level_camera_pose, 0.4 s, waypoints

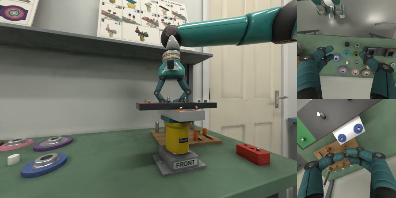R 78 21 339, -1 100 -3, -98 0 20, 6, tips 0 -14 129, 12 6 130, -12 13 131. L -268 -74 55, 1 100 1, -96 1 -27, 64, tips 0 41 145, 12 -40 147, -12 -40 147. Base. Head -18 0. Camera 160, 0 0 100, 100 0 0
R519505335499600497402500520006t500500500i500500500m500500500 L433482264501600501404501473064t500500500i500500500m500500500 B500500500 E500500

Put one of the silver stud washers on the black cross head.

R524497320498600497411500545000t500504498i500500501m500495497 Li500501500m500501500
